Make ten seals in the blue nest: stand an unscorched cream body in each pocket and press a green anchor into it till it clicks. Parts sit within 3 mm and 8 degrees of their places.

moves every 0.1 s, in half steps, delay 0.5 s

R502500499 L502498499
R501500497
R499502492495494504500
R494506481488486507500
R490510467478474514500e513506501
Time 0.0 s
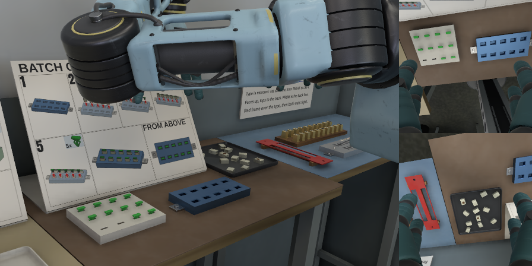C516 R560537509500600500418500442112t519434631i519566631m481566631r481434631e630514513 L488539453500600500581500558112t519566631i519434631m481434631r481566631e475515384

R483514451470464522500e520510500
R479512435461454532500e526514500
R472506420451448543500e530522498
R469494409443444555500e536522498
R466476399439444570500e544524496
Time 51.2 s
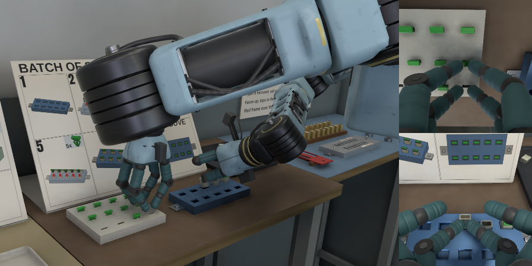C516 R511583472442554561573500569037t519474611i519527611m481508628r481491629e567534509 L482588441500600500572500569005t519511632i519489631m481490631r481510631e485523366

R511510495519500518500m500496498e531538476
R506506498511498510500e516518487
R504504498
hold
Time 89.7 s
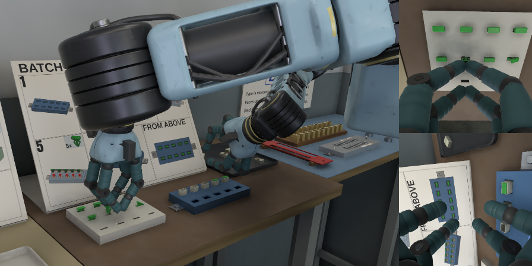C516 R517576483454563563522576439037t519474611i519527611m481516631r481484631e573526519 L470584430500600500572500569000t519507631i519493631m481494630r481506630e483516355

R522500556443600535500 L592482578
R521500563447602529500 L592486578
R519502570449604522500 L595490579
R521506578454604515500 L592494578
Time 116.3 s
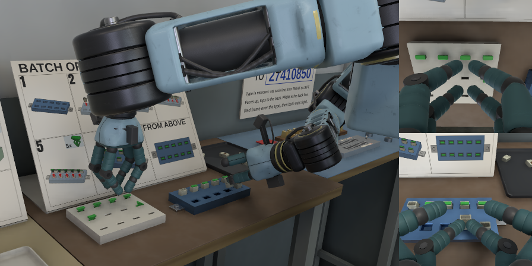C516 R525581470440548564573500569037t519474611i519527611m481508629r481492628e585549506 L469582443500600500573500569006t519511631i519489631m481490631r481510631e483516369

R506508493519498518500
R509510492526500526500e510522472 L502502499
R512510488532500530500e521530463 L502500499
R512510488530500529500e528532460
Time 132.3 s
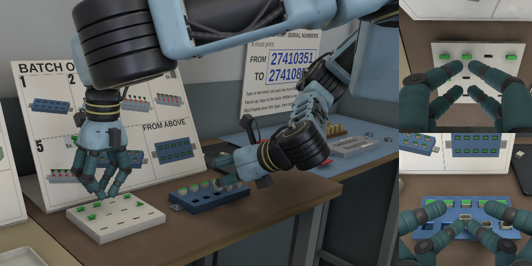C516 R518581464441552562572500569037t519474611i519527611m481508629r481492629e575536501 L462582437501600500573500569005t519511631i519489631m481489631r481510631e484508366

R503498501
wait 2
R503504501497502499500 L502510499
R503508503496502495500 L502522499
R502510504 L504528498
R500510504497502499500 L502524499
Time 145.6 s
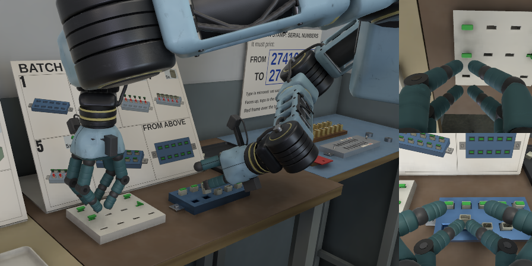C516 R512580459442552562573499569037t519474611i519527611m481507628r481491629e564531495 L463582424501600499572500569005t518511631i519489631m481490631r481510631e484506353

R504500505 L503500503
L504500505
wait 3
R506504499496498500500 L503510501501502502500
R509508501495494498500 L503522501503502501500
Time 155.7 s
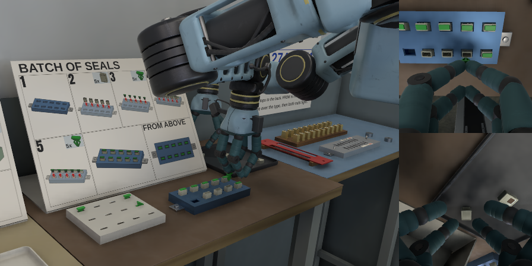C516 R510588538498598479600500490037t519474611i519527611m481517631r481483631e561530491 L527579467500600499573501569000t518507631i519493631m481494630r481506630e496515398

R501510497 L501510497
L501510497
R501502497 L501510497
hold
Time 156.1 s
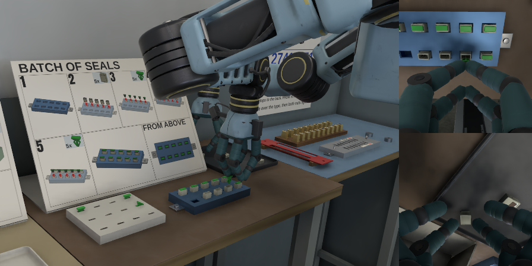C516 R510591538498598480599500489037t519474611i519527611m481517631r481483631e562531491 L527581467500600500573500569000t518507630i519493631m481495630r481505630e496516398

hold
hold
hold
hold
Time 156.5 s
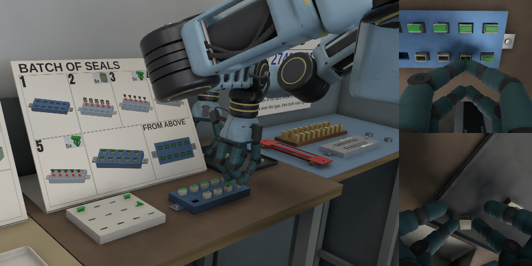C516 R510593538498598480599500489037t519474611i519527611m481517631r481483631e562531491 L527583467500600500573500569000t518507631i519493631m481495630r481505630e497517397

R500496496
hold
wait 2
L502496499
L502490499
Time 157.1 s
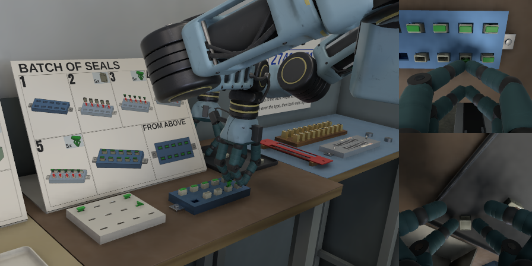C516 R510593538498598480599500489037t519474611i519527611m481517631r481483631e562531491 L527583467500600500573500569000t518507631i519493631m481495630r481505630e497517397

L502482499
L501478497
R501498497 L501482497
hold
hold
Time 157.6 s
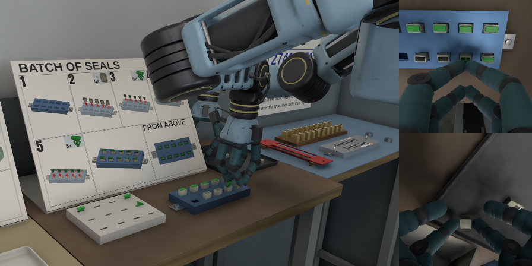C516 R510592537498598480599500489037t519474611i519527611m481517631r481483631e562531491 L527583467500600500573500569000t518507631i519493631m481495630r481505630e497517397

hold
Rm500496501r500504501
Rm500491497r500509497
Rm500491497r500509497
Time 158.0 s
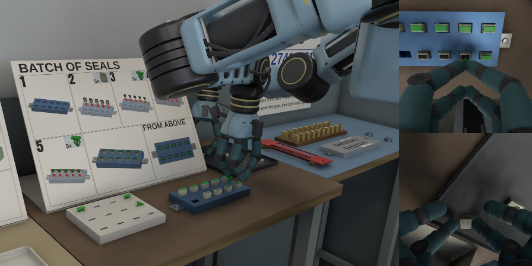C516 R510593537498598480599500489037t519474611i519527611m481517631r481483631e562531491 L527580467500600500573500569000t518507631i519493631m481495630r481505630e496516398

Rm500491497r500509497
Rm500491496r500509496
Rm500491496r500509496
Rm500491496
hold
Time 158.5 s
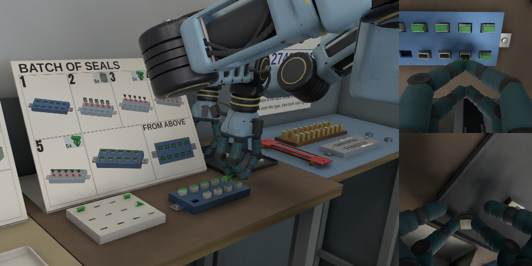C516 R510593537498598480599500489037t519474611i519527611m481512630r481488630e562531491 L527580467500600500573500569000t518507631i519493631m481495630r481505630e496516398

hold
L501502497
L498506496
L498508496
L498510496
L501510497
L501510497
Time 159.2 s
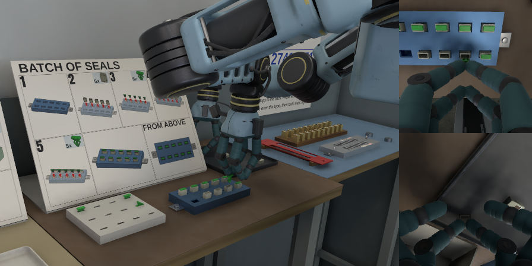C516 R510592537498598480599500489037t519474611i519527611m481508629r481492629e562531491 L527580467500600500573500569000t518507631i519493631m481495630r481505630e496516398

L502510499
L502510499
hold
hold
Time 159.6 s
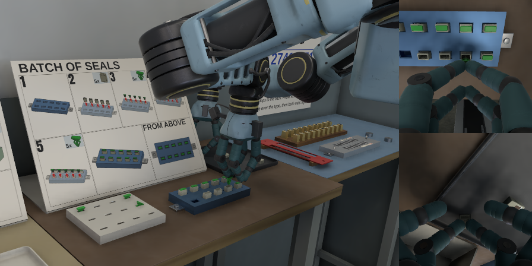C516 R510592537498598480599500489037t519474611i519527611m481508629r481492629e562531491 L527582467500600500573500569000t518507631i519493631m481495630r481505630e496517397

hold
L501496497
L501490497
L501482497
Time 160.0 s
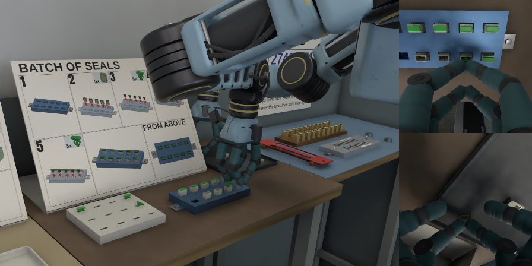C516 R510592537498598480599500489037t519474611i519527611m481508629r481492629e562531491 L527583467500600500573500569000t518507631i519493631m481495630r481505630e497517398

L501478497
L499484498
hold
L501496497
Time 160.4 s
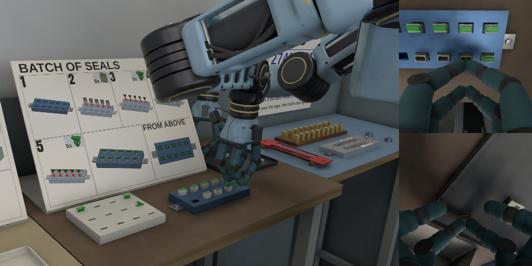C516 R510592537498598480599500489037t519474611i519527611m481508629r481492629e562531491 L527583467500600500573500569000t518507631i519493631m481495630r481505630e497517398

hold
hold
hold
L500502500
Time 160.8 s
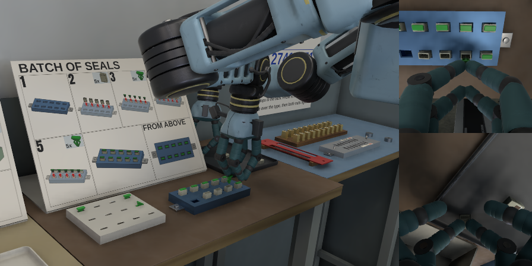C516 R510592537498598480599500489037t519474611i519527611m481508629r481492629e562531491 L527580467500600500573500569000t518507631i519493631m481495630r481505630e496516397

L501506502
L501510502
L500510500
L501510497
L501510497
L501510497
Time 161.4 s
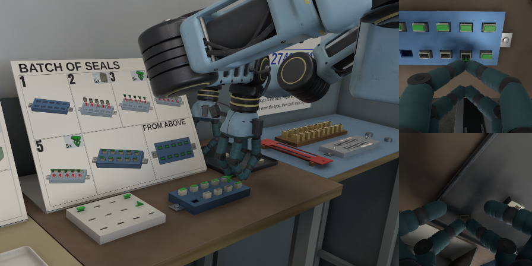C516 R510592537498598480599500489037t519474611i519527611m481508629r481492629e562531491 L527580467500600500573500569000t518507631i519493631m481495630r481505630e496516397

L501510497
hold
hold
hold
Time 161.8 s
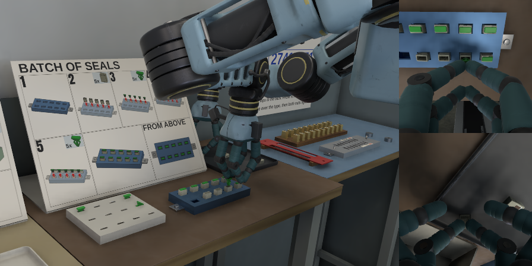C516 R510592537498598480599500489037t519474611i519527611m481508629r481492629e562531491 L527582467500600500573500569000t518507631i519493631m481495630r481505630e497516398

hold
L500508500
L500514500
L499520498
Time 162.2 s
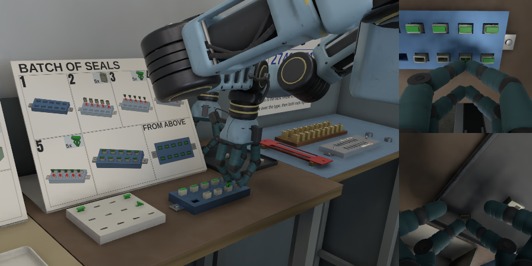C516 R510592537498598480599500489037t519474611i519527611m481508629r481492629e562531491 L527584467500600500573500569000t518507631i519493631m481495630r481505630e497517398

L499518498
L501512497
L501510497499498498500
hold
hold
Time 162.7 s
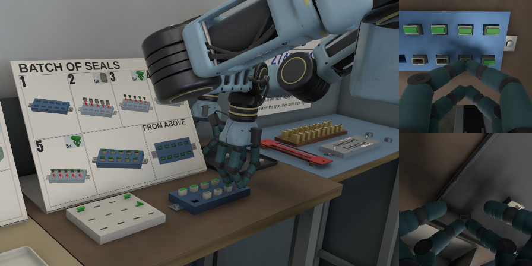C516 R510592537498598480599500489037t519474611i519527611m481508629r481492629e562531491 L527585467500600500573500569000t518507631i519493631m481495630r481505630e497518398

hold
hold
R521486493m500495498r500505498 L499502498t500487493i500521488m500518489r500481489
R543472484501496502500 L500494500t500493497i500512494m500510495r500491495
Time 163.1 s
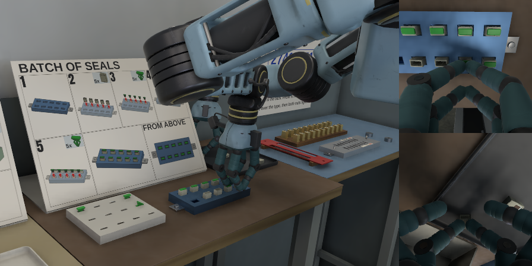C516 R510592537498598480599500489037t519474611i519527611m481508629r481492629e562531491 L527586467500600501572500569000t518507631i519493631m481495630r481505630e498518398

R560460468501472506500 L500486500t500501500i500501499m500499500r500501500
R564456455504444514500 L501480497t500503500i500497500m500495501r500505501
R555460450511412521500 L495478493t500504501i500496500
R546466450518392527500 L487480490t500503501i500497501
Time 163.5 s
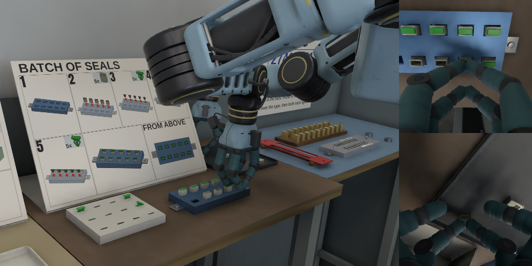C516 R510592537498598480599500489037t519474611i519527611m481508629r481492629e562531491 L527586467500600501572499569000t518507631i519493631m481495630r481505630e498518398

R539472448525380528500 L473482483t500501500
R536474447530378529500 L459486476
R536476443533378525500 L445488469
R537478440535378522500 L437490466
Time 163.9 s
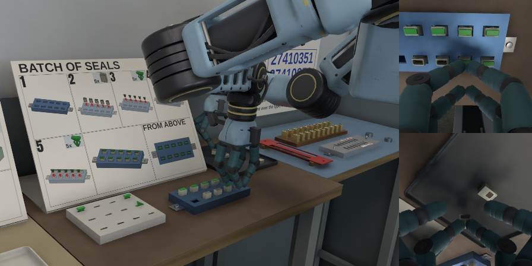C516 R519586533496598481600506508037t519474611i519527611m481508629r481492629e566538483 L527584468501600500572500569001t518509631i519492631m481492631r481508631e497518398

R537482439538378518500 L435490465
R535484435541380515500 L434492463
R536488432543380510500 L434492463
R535492429546382506500 L432494464
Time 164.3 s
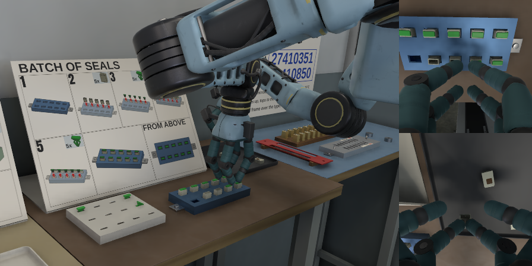C516 R526581524487599494564513576037t519474611i519527611m481508629r481492629e583549473 L520581464501600500572499569005t518511631i519489631m481490631r481510631e493515393

R533496429551382502500 L432496464
R528498429552384499500 L432496464
R524502429557384495500 L432496464
R520506430558386493500 L432496464
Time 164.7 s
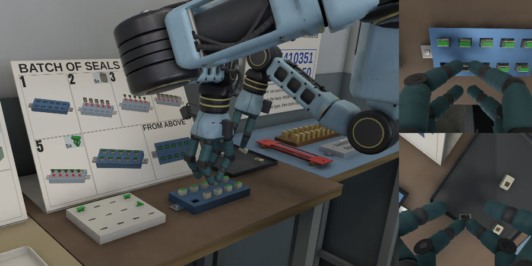C516 R531578515479598505507496600037t519474611i519527611m481507629r481492629e597553470 L511580459501600500572499569005t518511631i519489631m481490631r481510631e490514387

R516510430562388487500 L432498464
R512510432563390484500 L434498463
R507512434567392478500 L434498463
R500512439568394475500 L434500463
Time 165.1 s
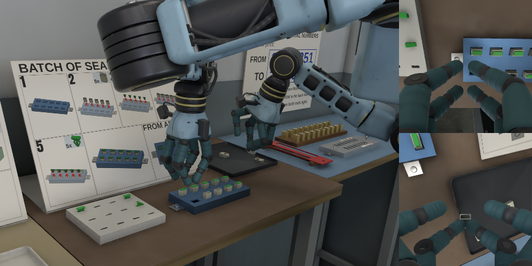C516 R536577504470594518444468576037t519474611i519527611m481507629r481492629e619553472 L499579453501600500572499569005t518511631i519489631m481490631r481510631e486511380

R493512444572398471500 L432500464
R489512448574400468500 L432500464
R482510449576402465500 L432500464
R477508451577404462500 L433502461
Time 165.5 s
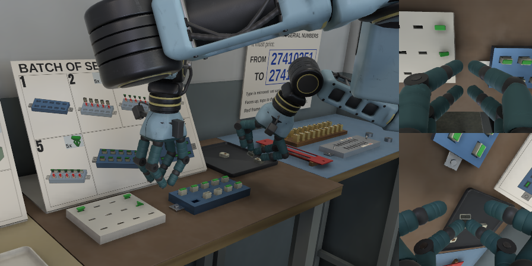C516 R538578492461586531409458503037t519474611i519527611m481507629r481492629e634545486 L486579446501600500572499569005t518511631i519489631m481490631r481510631e484509371

R469504454580408457500 L434504463498502501500
R466500456581412454500 L434504463
R461498456583414451500 L438506468
R457496455585416448500 L445508469
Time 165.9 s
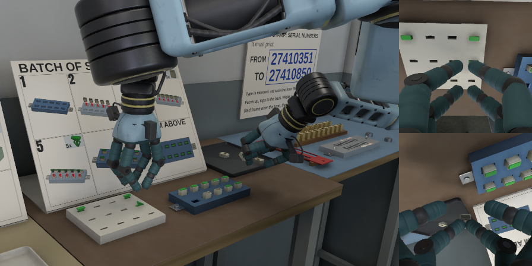C516 R537580484455579541419482444037t519474611i519527611m481507629r481492629e631544493 L475579441501600500572499569005t518511631i519489631m481490631r481510631e483508367

R455492456585420444500 L459510476
R453490457586422441500 L473510483
R452488455589424438500 L488508492501500502500
R452488455589426433500
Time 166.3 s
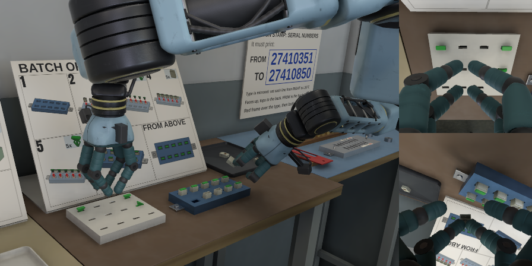C516 R530581476448568551469541414037t519474611i519527611m481507629r481492629e617546497 L463580434501600499573500569005t518511631i519489631m481490631r481510631e483506363

R452490455587428430500
R452490455583430425500 L502498499
R455494456580430422500
R458496457578430419500
